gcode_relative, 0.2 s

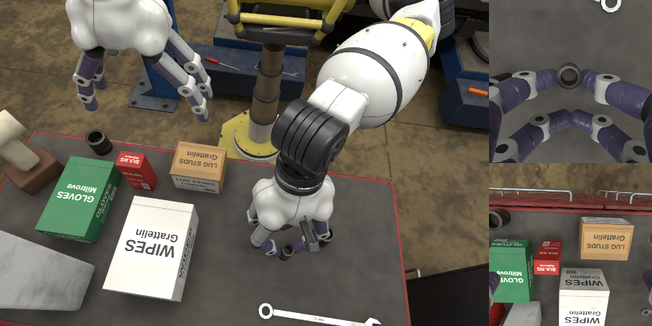R 720 -293 274, 0 0 -100, 0 100 0, 202, tips 29 -117 235, 29 116 235, -29 116 235, -29 -116 235. L 934 26 75, 19 5 -98, 26 -97 0, 22, tips 29 22 234, 29 -26 234, -29 -10 229, -29 11 229. Camera 1111 -78 748, -48 0 -88, -9 100 4

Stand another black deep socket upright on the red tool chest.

T2 G91 G1 X0.0 Y0.0 Z0.0 A0.0 B0.0 C0.0 S7.4
T2 M100 (thumb) 0.0 -3.2 -1.1
T2 M100 (index) 0.0 4.2 -2.0
T2 M100 (middle) 0.0 3.5 -2.2
T2 M100 (ring) 0.0 -4.4 -2.2
